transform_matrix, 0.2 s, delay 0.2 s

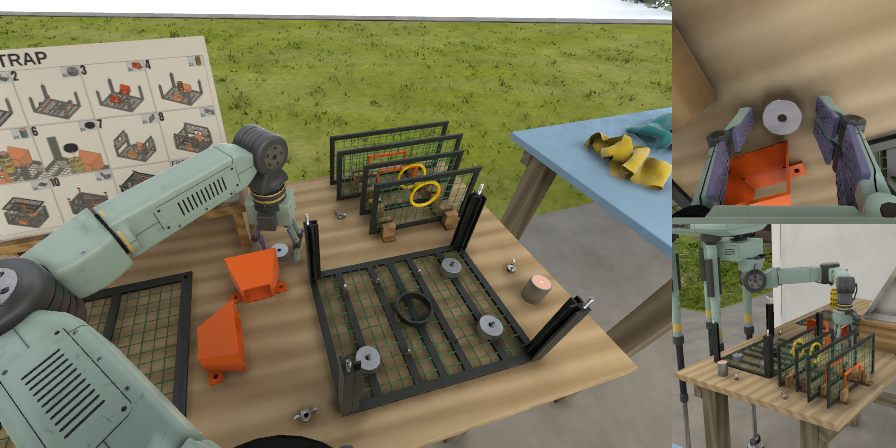R 710 -112 24, 0 -1 -100, -48 -88 1, 66. Base. Head -24 44. Camera 231 -33 550, 66 -29 -69, -41 -91 0
matrix: 0.880 -0.475 -0.004 0.710 -0.475 -0.880 -0.005 -0.112 -0.001 0.006 -1.000 0.024; gripper: 0.066
base: 0.000 0.000 0.000
head: -0.420 0.766

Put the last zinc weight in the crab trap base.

matrix: 0.880 -0.475 0.004 0.713 -0.475 -0.880 0.001 -0.110 0.003 -0.003 -1.000 0.021
head: -0.422 0.766
